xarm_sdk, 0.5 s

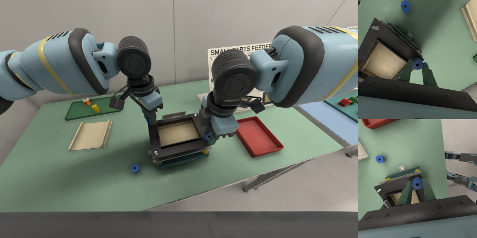R 396 -97 1009, 1 1 -100, -98 -19 -1, 27. L 471 100 1010, 2 0 -100, 72 69 1, 26. Base. Head 0 49. Camera 180 0 1336, 66 0 -75, 0 -100 0
right.set_servo_cartesian([396.4, -97.3, 1009.0, -179.5, 0.4, -78.9])
right.set_gripper_position(209)
left.set_servo_cartesian([470.7, 99.8, 1010.4, 179.2, 0.5, 134.0])
left.set_gripper_position(201)
base.move(0.0, 0.0, 0.0)
head.move(-0.1, 48.6)

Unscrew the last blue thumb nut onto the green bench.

right.set_servo_cartesian([396.4, -97.3, 1008.0, -179.5, 0.1, -21.9])
right.set_gripper_position(105)
left.set_servo_cartesian([471.0, 100.2, 1009.3, 180.2, 0.9, 190.7])
left.set_gripper_position(111)
base.move(0.1, -0.2, 0.0)
